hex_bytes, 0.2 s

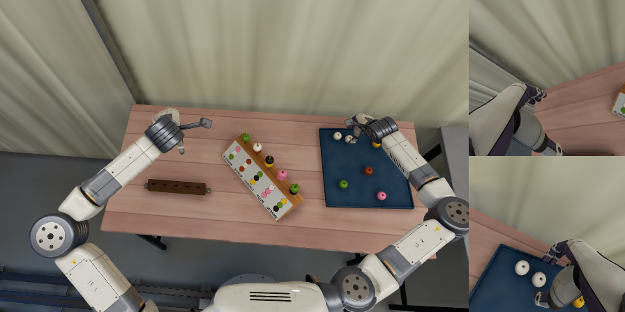R 437 1088 579, -14 99 -6, 21 9 97, 54, tips 15 12 124, 24 81 125, 6 81 125, -10 40 66, -21 39 60. L -188 845 455, 0 100 0, 25 0 -97, 96, tips 15 12 123, 21 -106 124, 4 -106 125, -13 -107 122, -28 -104 102. Base. Camera 1151, -2 91 41, 100 2 0

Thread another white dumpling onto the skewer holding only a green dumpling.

7C480C80A7FB801823709800800800800800800800800800800800800800800800800800800800800800000800800800800800800800800800800800800800800800800800800
